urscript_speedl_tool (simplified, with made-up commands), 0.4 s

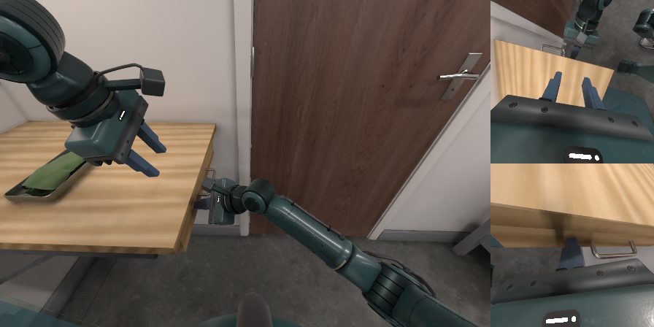R -132 429 358, -77 54 33, 2 -49 87, 0. L -164 206 277, 20 91 35, -3 37 -93, 40. Base. Head 2 38. Camera 1179, 0 61 79, 100 0 0

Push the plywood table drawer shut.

right: speedl(in_tool([-0.012, -0.001, -0.012, 0.00, -0.02, 0.01]), a=5)
right: rq_move(247)
left: speedl(in_tool([0.000, 0.000, 0.000, 0.00, 0.00, 0.00]), a=5)
left: rq_move(163)
set_base([0.000, 0.001, 0.002])
set_head([0.00, 0.00])
